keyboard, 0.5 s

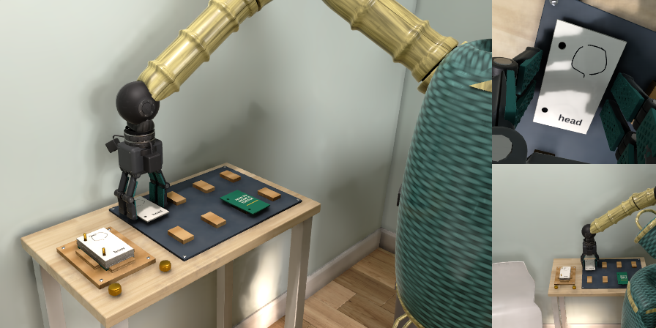R -212 527 966, -1 100 0, 67 1 74, 70. Camera 551, 1 40 92, 100 -3 0

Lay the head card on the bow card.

> x20
